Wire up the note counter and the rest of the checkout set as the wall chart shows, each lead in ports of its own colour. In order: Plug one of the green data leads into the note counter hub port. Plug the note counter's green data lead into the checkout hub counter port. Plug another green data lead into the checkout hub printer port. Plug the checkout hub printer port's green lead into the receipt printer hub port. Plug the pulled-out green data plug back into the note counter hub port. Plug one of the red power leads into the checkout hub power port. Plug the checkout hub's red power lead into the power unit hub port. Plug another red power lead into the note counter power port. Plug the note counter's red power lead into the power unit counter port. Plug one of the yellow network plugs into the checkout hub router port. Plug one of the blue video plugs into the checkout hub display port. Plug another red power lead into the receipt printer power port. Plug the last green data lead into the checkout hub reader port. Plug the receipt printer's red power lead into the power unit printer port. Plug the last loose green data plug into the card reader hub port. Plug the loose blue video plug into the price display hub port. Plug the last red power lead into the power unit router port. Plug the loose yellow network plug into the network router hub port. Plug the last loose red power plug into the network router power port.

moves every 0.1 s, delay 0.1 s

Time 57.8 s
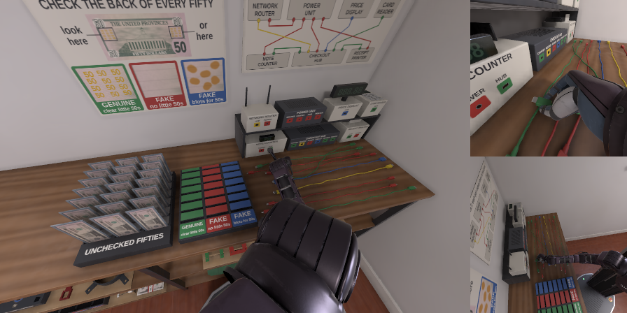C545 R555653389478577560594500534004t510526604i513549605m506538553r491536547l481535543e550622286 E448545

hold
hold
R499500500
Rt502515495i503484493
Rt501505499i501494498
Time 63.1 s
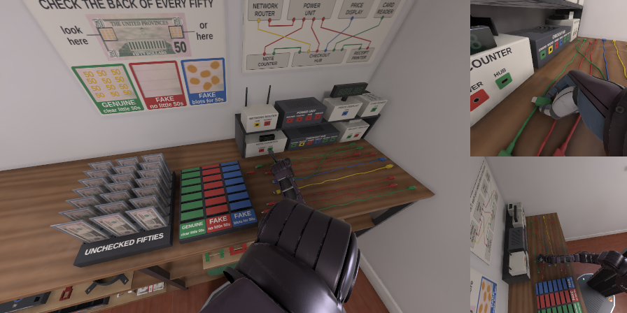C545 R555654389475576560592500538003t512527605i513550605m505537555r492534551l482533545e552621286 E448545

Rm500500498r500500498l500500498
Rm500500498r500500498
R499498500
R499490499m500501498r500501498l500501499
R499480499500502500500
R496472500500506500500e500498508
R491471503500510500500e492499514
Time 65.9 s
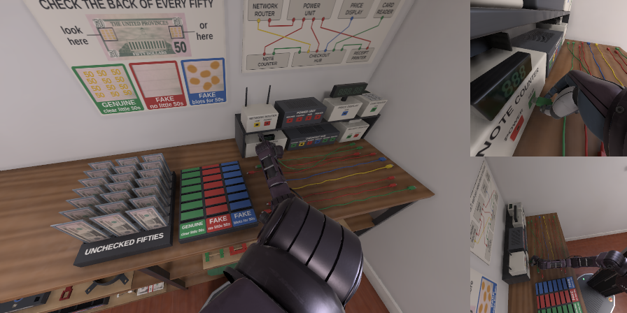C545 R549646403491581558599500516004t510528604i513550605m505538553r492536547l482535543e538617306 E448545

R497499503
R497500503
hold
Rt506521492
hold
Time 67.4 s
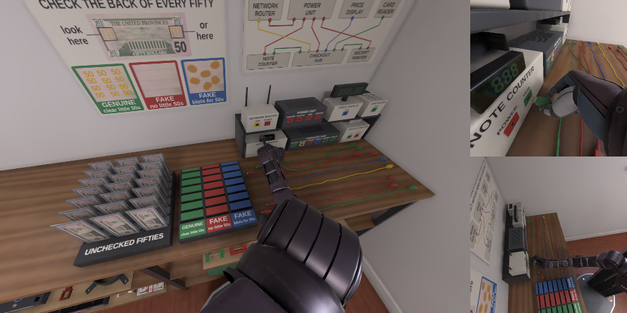C545 R549646399487578562598500520004t512527605i513550605m505538553r492536547l482535543e542619299 E448545

R500499498
hold
hold
R499500503496502500500
R499500506493504500500
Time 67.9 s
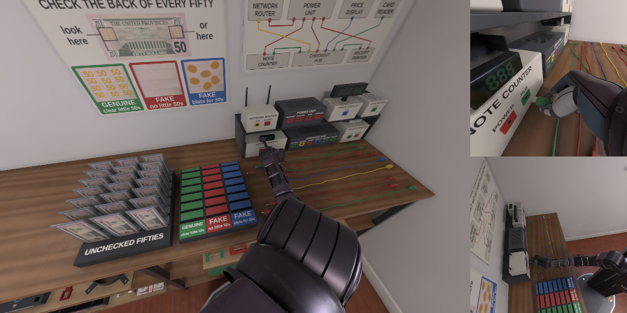C545 R550646398486577562598500521004t512527605i513550605m505538553r492536547l482535543e542619300 E448545

R498499507
R498499506
R498499504
R498499504
R499499503
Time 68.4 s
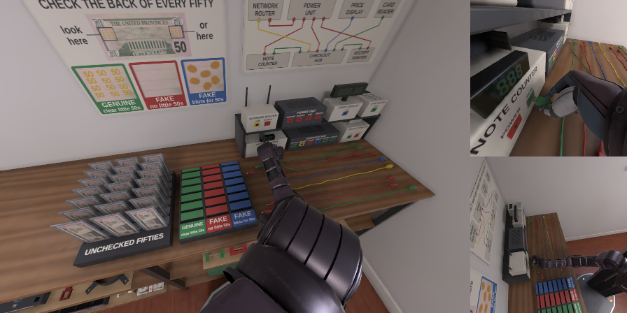C545 R549646402488581558598501518004t512527605i513550605m505538553r492536547l482535543e540617304 E448545

R499499503
R498499503500500501500
hold
R497499503500501500500
hold
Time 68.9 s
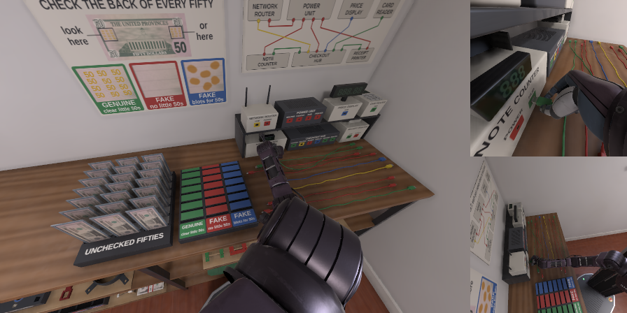C545 R549646403488581558598502517004t511528604i513550605m505538553r492536547l482535543e539616306 E448545

hold
R498499503
hold
hold
R499499501
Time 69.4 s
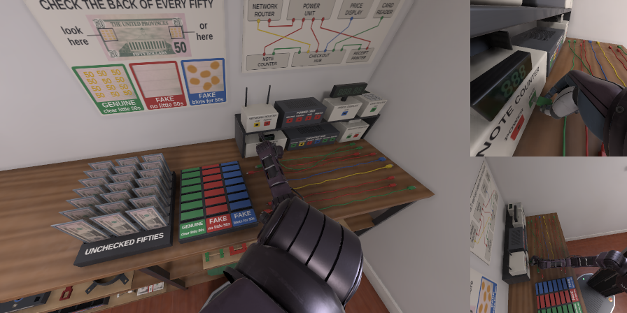C545 R549647403489581557599502516004t510528604i513550605m505538553r492536547l482535543e539616306 E448545

R499499498
R500500496
R501500494501499500500
R502499490504497500500
R502499489507496499500
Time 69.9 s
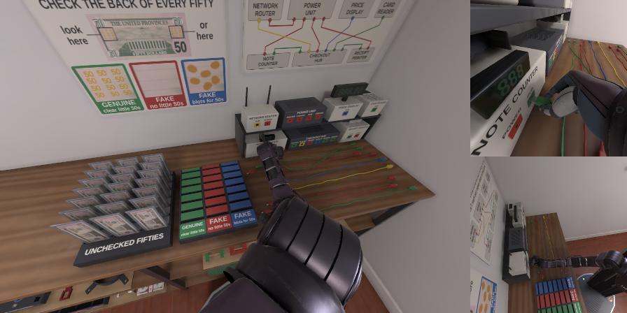C545 R549647401488580559598502518004t512527605i513550605m505538553r492536547l482535543e541618302 E448545

R502499492506497499500
hold
hold
hold
R497499501496501499500
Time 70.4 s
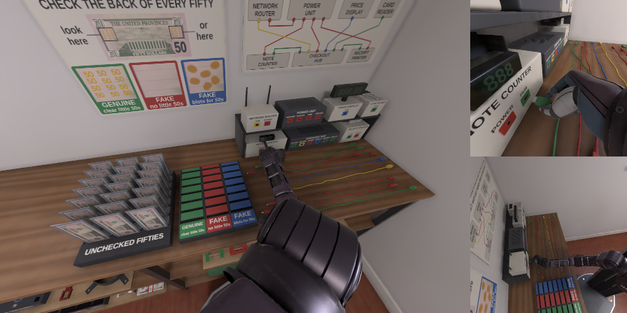C545 R550646398486576563598500521004t512527605i513550605m505538553r492536547l482535543e542620298 E448545

R496498502493502498500
R497498502494502498500
hold
hold
hold
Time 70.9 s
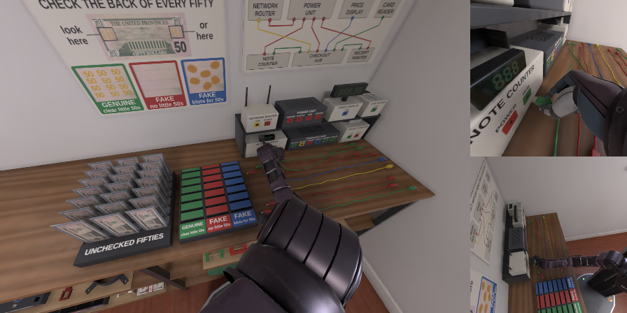C545 R549646399490581557598499519004t512527605i513550605m505538553r492536547l482535543e541618302 E448545

R499499502
R499499504
R498499504
R498500504
R498499504
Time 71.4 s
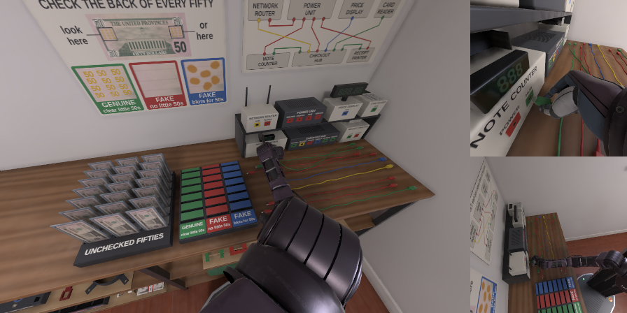C545 R549646401489581557598499519004t512527605i513550605m505538553r492536547l482535543e540617303 E448545

R498499504
hold
R499500502500501501500
R498500502
R498499502500501501500
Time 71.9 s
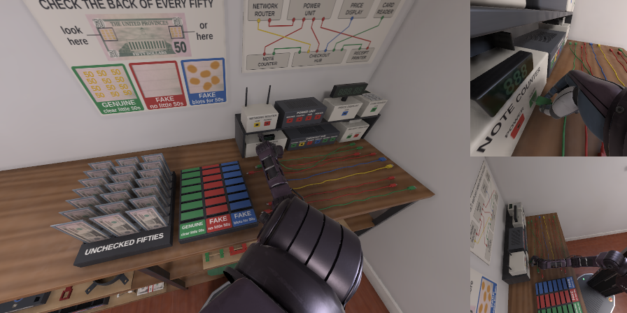C545 R548646403489581557598500518004t511528604i513550605m505538553r492536547l482535543e539617305 E448545

R497499502500501501500
hold
hold
hold
R497499503t506529486i506471484
R496499503t507533483i507467481
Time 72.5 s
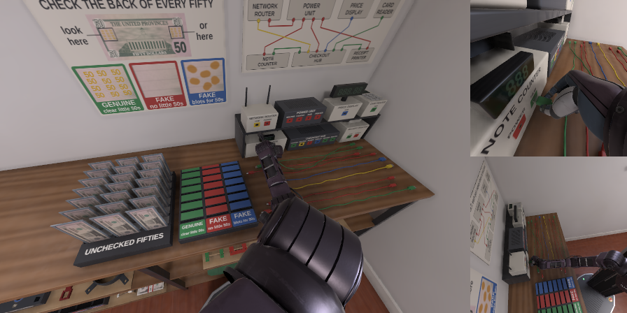C545 R548646403489581557599501517003t511528604i513550605m505538553r492536547l482535543e538616306 E448545

R495499504i507466480
R495500505
R495500506
R494499507
R494499507
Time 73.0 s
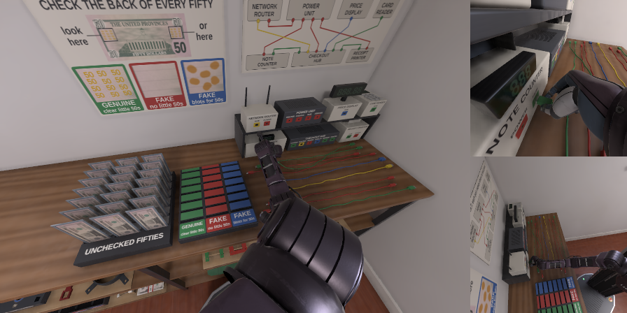C545 R547646404490581557599501517002t510529604i513551606m505538553r492536547l482535543e537616308 E448545

R494499507
R495500506
hold
hold
hold
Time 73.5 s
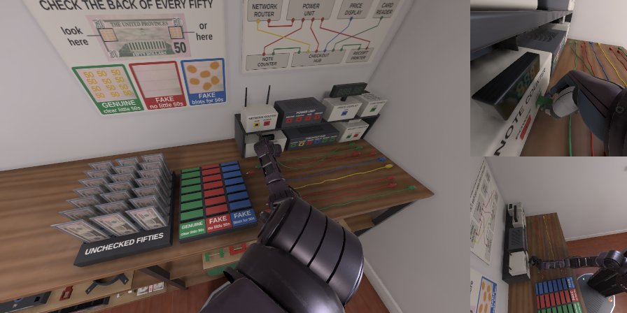C545 R547646405490581557599501517002t510530604i513551606m505538553r492536547l482535543e536615309 E448545

R497500501t505518493i504479491
R498500499t500502500i500498500
R499500498t500498500i500502500
R499500498t500496500i500503500
R499501498t501491500i500507499m500500502r500500501l500500501
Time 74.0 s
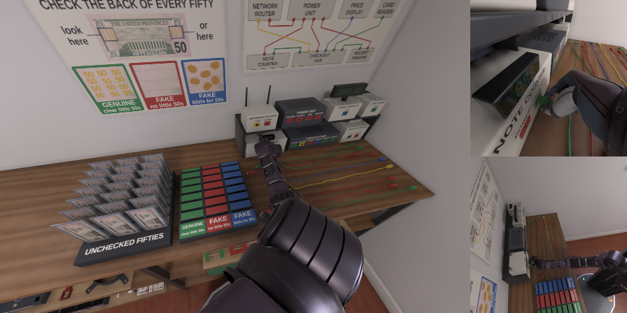C545 R547646404489581558599501517005t510528604i513554606m505538553r492536547l482535543e537616307 E448545

R500499496t501483500i500515498m500499504l500499503
R501490491500499499500t502486500m500499503r500498505l500498505e509502494
R502481485501497498500t502491500i500507499m500499506r500499503e515503489
R502477480501492495500i500501500m500500505r500498504l500500503
R502478477502487492500i500498501m500500505r500499503l500500502
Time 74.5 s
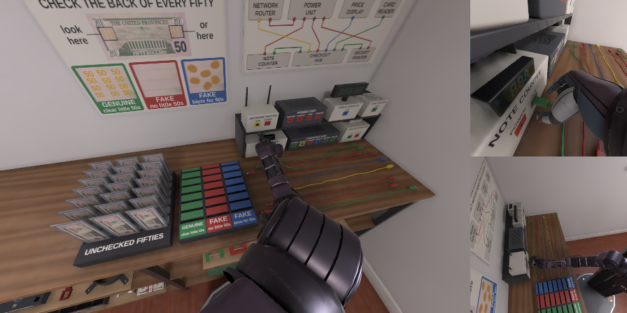C545 R548641400489581558598499520027t512512604i513568604m505536558r492534551l482533547e543618301 E448545

R501481475502484490500
R500484474503484490500m500500502
R499485473506487488500r500500502l501500501
R498487472509491487500l501500501
R497489471511493486500e514504464
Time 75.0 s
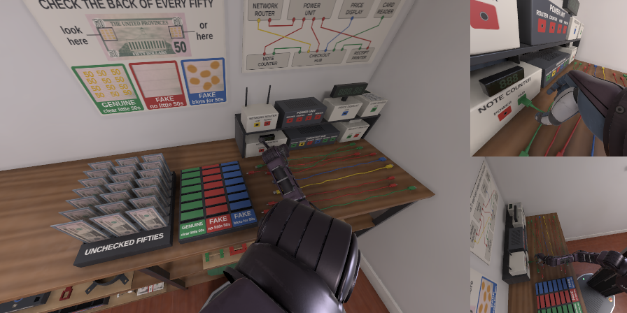C545 R548632387490579561588478543027t512512604i513567605m505536562r492533555l482533549e555620285 E448545

R497492471512494486500e512503463
R497493472512494487500e509503464
R496494475511494488500e506502467
R497496485507497492500
R498499495503499497500
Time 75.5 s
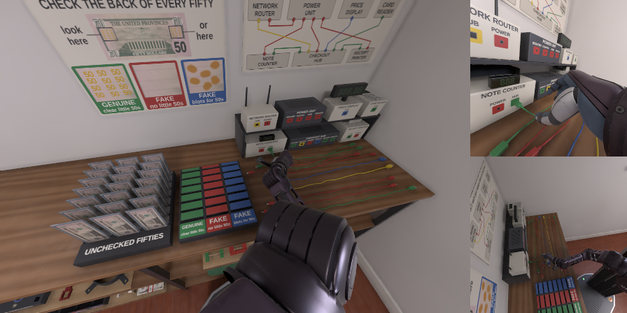C545 R548627373500567574575451545027t512512604i513566605m505536563r492533555l482533550e559621269 E448545

hold
hold
hold
hold
B499498499
B496493496
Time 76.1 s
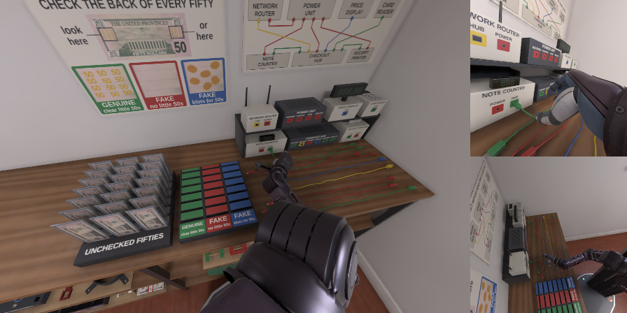C545 R547628373500566575574450544027t512512604i513566605m505536563r492533555l482533550e559621269 E448545

R500500500 B491484492
B486475487
B482467483
B478461479
B474455476
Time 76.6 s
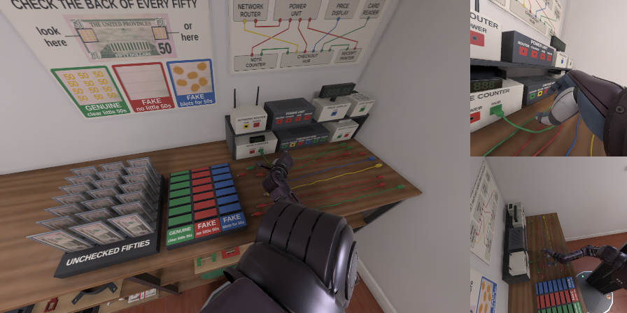C545 R548628373500566575574450544027t512512604i513566605m505536563r492533555l482533550e562621269 E448545

B471450473
B468445471
B466442469
B465440468
B464439468
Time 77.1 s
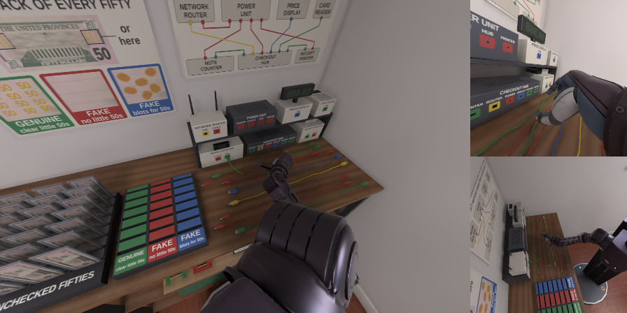C545 R548628373500566575574450545027t512512604i513566605m505536563r492533555l482533550e563621269 E448545

B465440468
B466442469
B468445470
B470448472
B473453475
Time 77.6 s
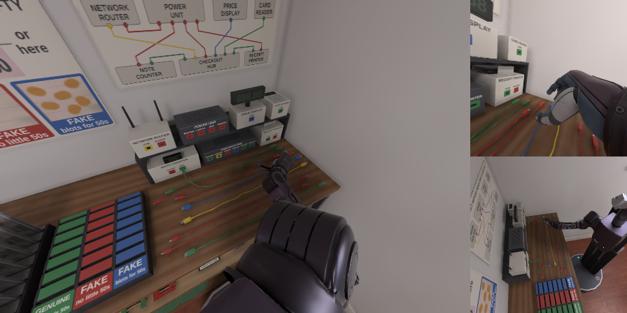C545 R547628373500566575574450545027t512512604i513566605m505536563r492533555l482533550e562621269 E448545

B476459479
B480465482
B485473486
B490481490
B494490494
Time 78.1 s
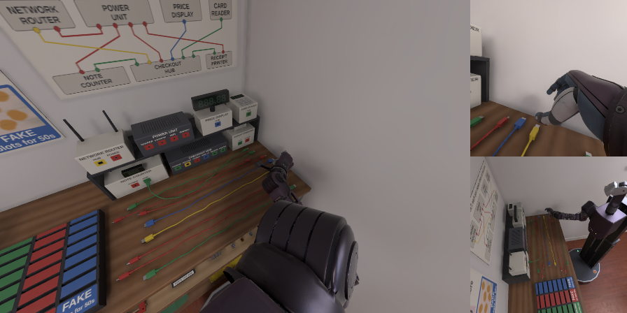C545 R547628373500566575574450545027t512512604i513567605m505536563r492533555l482533550e559621268 E448545

hold
hold
hold
hold
hold
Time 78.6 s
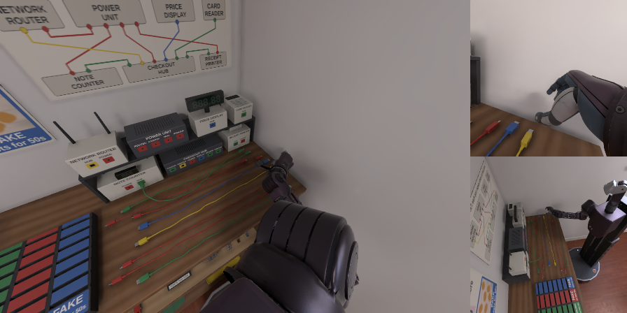C545 R548627373500566575574450544027t512512604i513566605m505536563r492533555l482533550e559621269 E448545

hold
hold
R492499506497496494500
R486499513494493488500
R483498516492491486500
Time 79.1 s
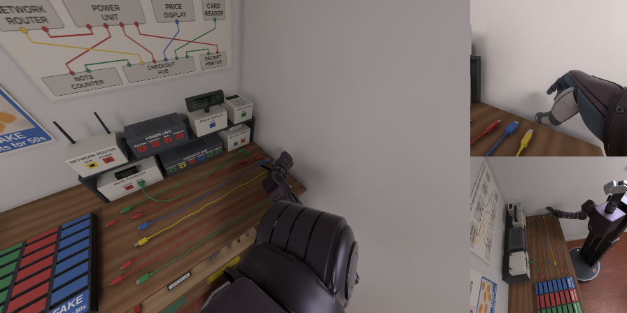C545 R546627375501568573569447549027t512512604i513566605m505536563r492533555l482533550e560620273 E448545

R482498516491490486500
R482498516492490486500e510486528
R483498516492491486500e509485529
R483498516492491486500
R482498516492490486500
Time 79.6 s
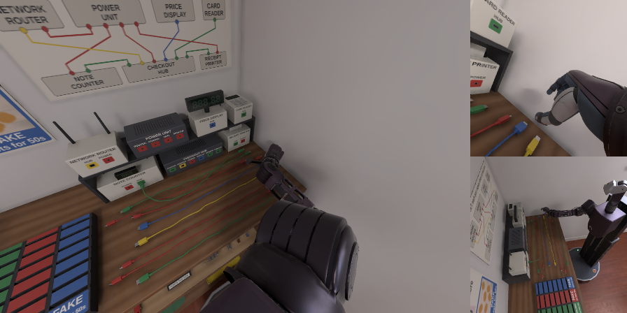C545 R537627383509577563545441566027t512512604i513566605m505536563r492533555l482533550e564613287 E448545

R481498516492490486500
R482499515491490485500
R482498515492491486500
R482498516492490486500e499481529
R482498516492490486500e498479529
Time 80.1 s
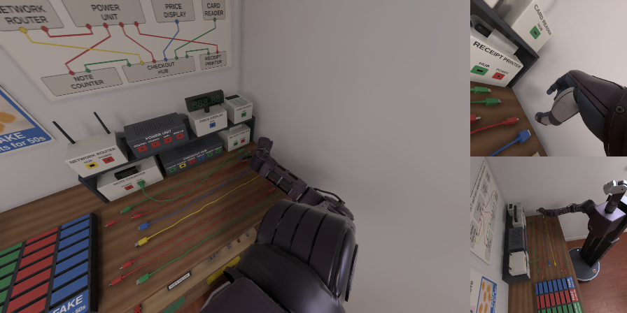C545 R529627391520582554517443581027t512512604i513566605m505536563r492533555l482533550e564605301 E448545

R483498515492491486500
R482499515492491486500
R482499515492490486500
R482498515492490486500
R482498515492490486500
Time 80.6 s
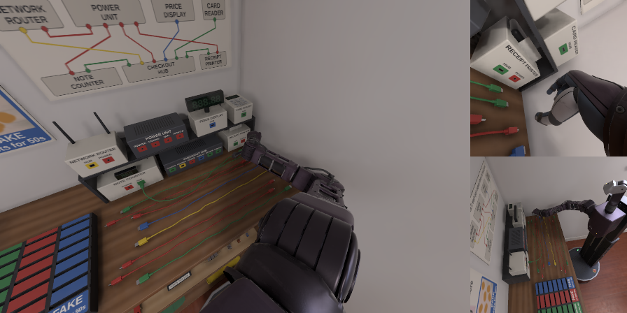C545 R520627400533583546489455589027t512512604i513566605m505536563r492533555l482533550e559596314 E448545

R482499515492491486500
R483501515492491486500
R483504515492490486500
R483506514492490487500
R485510512492491487500
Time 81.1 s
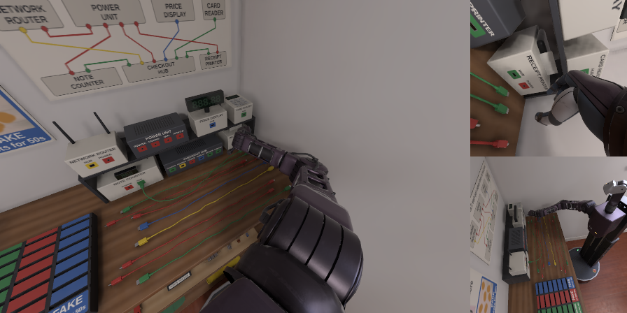C545 R512628408547579540464475590027t512512604i513566605m505536563r492533555l482533550e549593324 E448545

R487514510492490486500
R490517507492490486500
R493519504493491487500
R497520501495494491500
R499519499
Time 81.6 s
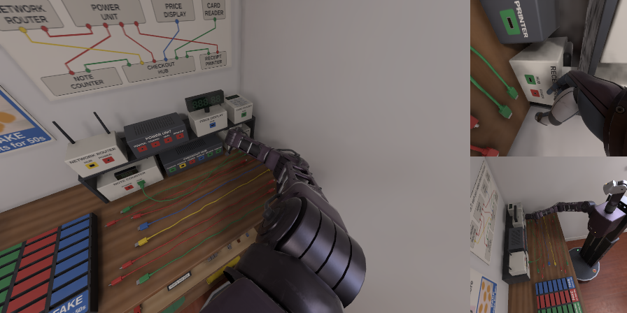C545 R507636412559571538447498585027t512512604i513566605m505536563r492533555l482533550e539594327 E448545

R499511498
R500503498
hold
R500499499
R500501500500499500500t500504500i500497500
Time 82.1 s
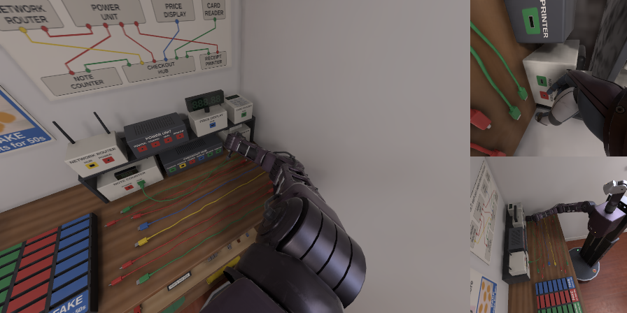C545 R508640412559571538446500584027t512512604i513566605m505536563r492533555l482533550e538596326 E448545

R499510500500497500500t501509500i501491499m500500499r500501499
R499520500500496500500t500503500i500497500m500501500r500501500
R499525499500495500500t501512498i501488498m500500499r500500499l500500499
R499526499500494500500t499498500i499502500m500500501r500500501l500500501
R500522499
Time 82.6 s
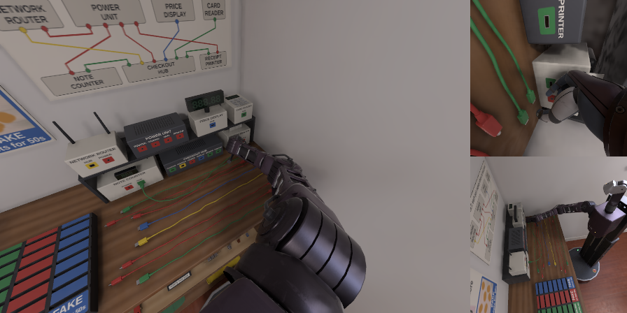C545 R507649413557571542441500581014t513520604i513558605m505537562r492534555l482533549e536599324 E448545

R500516499500498500500l500500501
R499508499
R499502499
Rt501499500i501501500
hold
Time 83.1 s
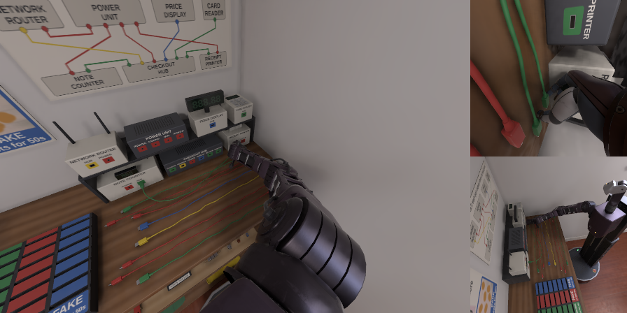C545 R507654413556571543438500579021t512516604i512562605m505537563r492534556l482533551e534600324 E448545

Rt501505501i501496501
Rt501504501
R500500499500500500500t501505500
Rt501506500i501493500
Rt501506499i501492499
Ri501491499
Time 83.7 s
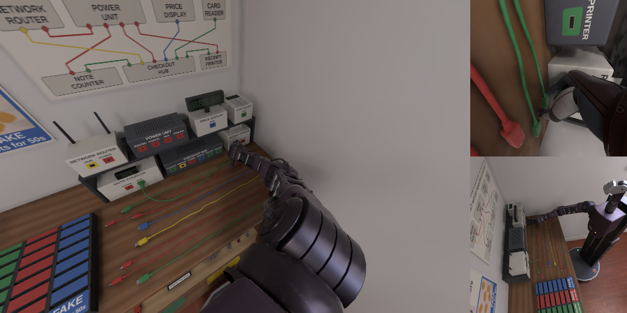C545 R507654413556571544438500579014t512521605i512559606m505537563r492534556l482533551e534600324 E448545

Rt501505500i501492499
Rt500503500
Rt500503500i500494500
Rt500504500i500494500
Rt500505500i500497500
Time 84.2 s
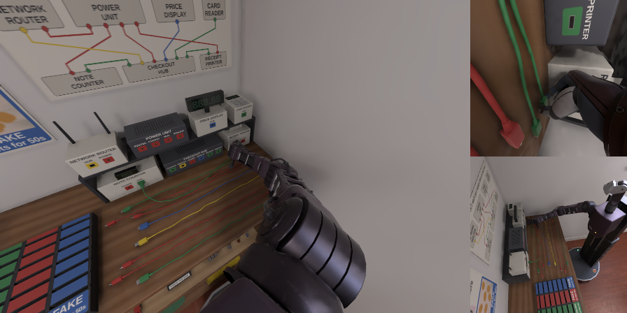C545 R507654413555571544438500579006t512526604i513553606m505537563r492534556l482533551e534600324 E448545

Rt501507498i502491497m500500499r500500499l500500499
Rt502514495i503484493m500500497r500500497l500500498
Rt502519492i504478490
Rm500500497l501500498
Rt502520492i504478491m500500497r500500498l501500498
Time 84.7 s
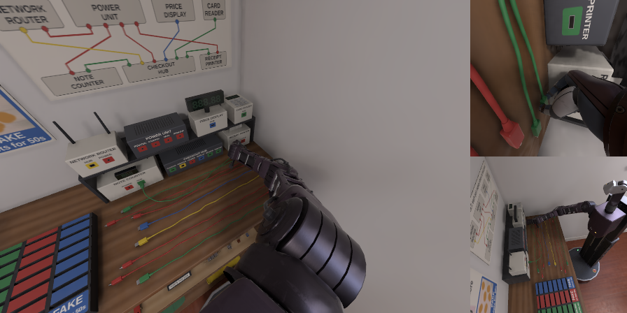C545 R507654413556571544438500579003t512528604i514551606m505537560r492534553l482533549e534600324 E448545

Rt503519493r500500498
Rm500500497r500500498l500500498
hold
Rm500500497r500500498l500500498
hold
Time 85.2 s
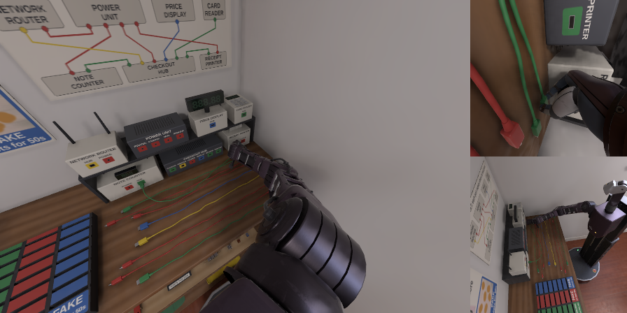C545 R507654413556571544438500579003t512528604i513551606m506537556r492534550l482533546e534600324 E448545

hold
R500499499m500500498r499501498l500501498
R499489498499498499500
R497477495497495499500
R491471488495490499500t502514495i503484494m500501499r500501499l500501499
R483474480493485498500t502512496i502486495
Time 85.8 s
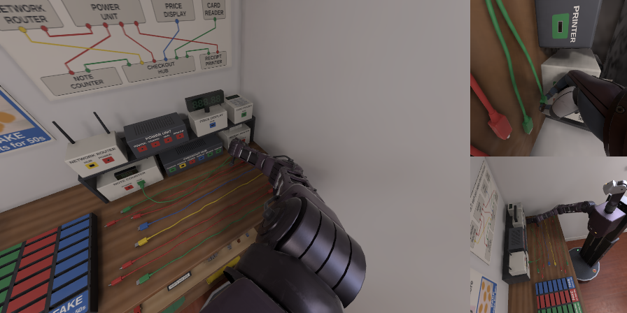C545 R505647411553572545433503574003t512528604i513551606m506537553r491535548l482534543e540596325 E448545

R478482474491482497500t502514495i503484494r500501499e519479506
R475489472491482497500t502517494i503483493r500501499
R474494470490482497500t502519493i503481492
R473497470490483497500t503521492i504479491
R473497470491482497500
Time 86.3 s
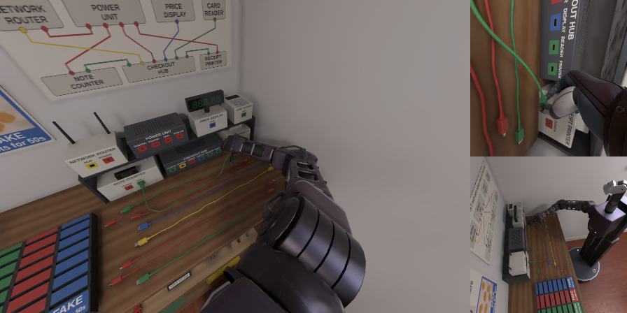C545 R492642397542577549414517548004t513528604i513550605m506538553r492536547l482535543e546588327 E448545

R473498470491482497500
R473498471491482497500
R473498472491483497500
R473498473491483497500
R473499473491482497500
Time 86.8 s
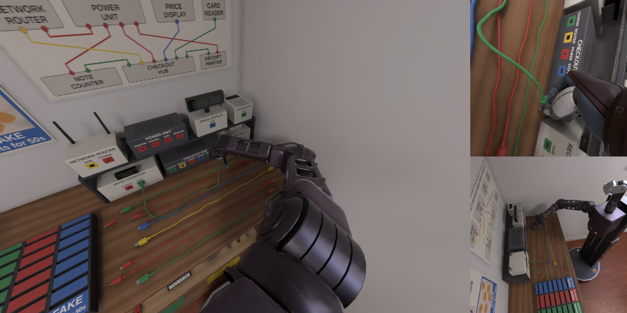C545 R478641383531582548405528515004t513528604i513550605m506538553r492536547l482535543e544587329 E448545

R472500473490482497500
R472500474491483497500t502519493i503481492
R472499475491483497500t501512496i502487495
R473499475491483498500t501509498i501490497
R472500475493483500500t503509497
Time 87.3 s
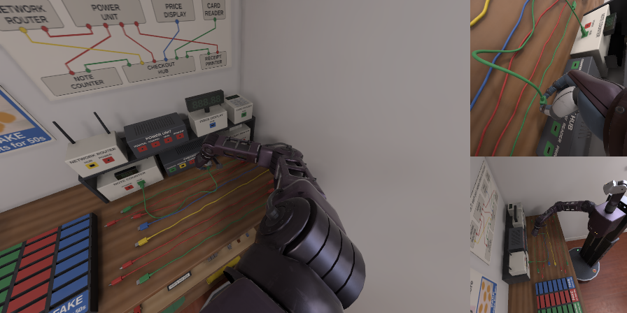C545 R463641370521588543408532480004t511527604i514550606m506538553r492536547l482535543e535590330 E448545

R473501475497485502500t504511497i501489496
R473501475502488508500t504514496i502487496
R473501475506490513500t503515495i502485494
R473501477508491515500t502513496i502487496
R471502481509492516500t502511496i502489496
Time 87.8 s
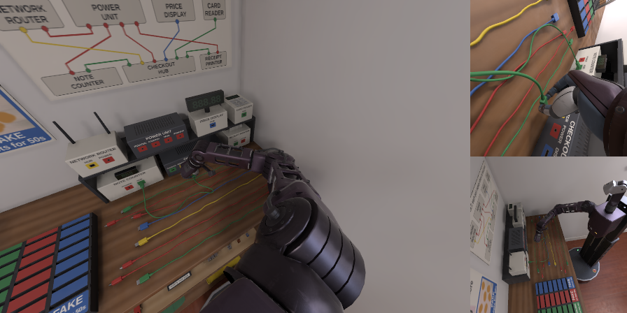C545 R448642358498587549410520460004t513527604i513550606m506538553r492536547l482535543e532595328 E448545

R470504488509492516500t501510497i501490497
R468505495509491516500t502512496i502488495
R471506506508491516500t501514496i502486495
R475506515508492515500t502516495i503484494
R482505519506495510500t502518493i503482493
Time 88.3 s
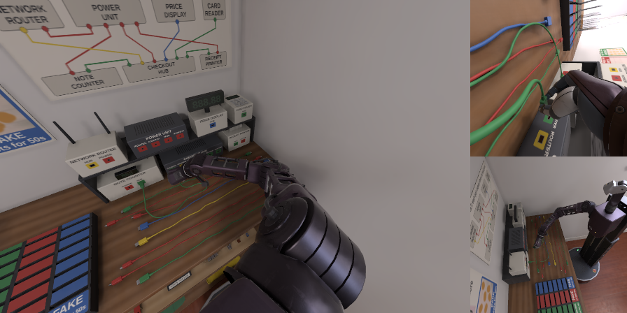C545 R432645358467574559414502449004t513527604i513550605m506538553r492536547l482535543e527600325 E448545

R488504517503498505500t503520492i504480492
R494501511t502518493i503482493
Rt502515495i503484494
Rt501509498i502489497
hold
